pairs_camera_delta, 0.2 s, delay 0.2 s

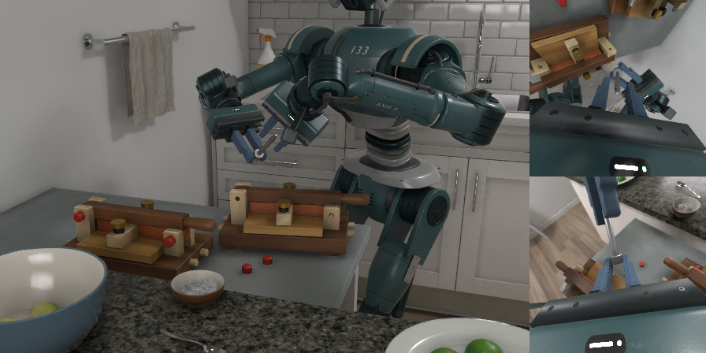R -19 -44 1193, 45 76 -47, -83 17 -52, 20. L 15 -73 1129, -42 42 80, -73 -68 -2, 28. Base. Camera 543, -1 -95 -31

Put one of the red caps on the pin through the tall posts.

R: position x=-2 y=+0 z=+5 rotation rx=-0.1 ry=+0.0 rz=+0.0 grip=-5 | L: position x=+24 y=+9 z=-39 rotation rx=+1.4 ry=-2.0 rz=-3.9 grip=+13 | base forward=+0 left=+0 turn_left=+0.0
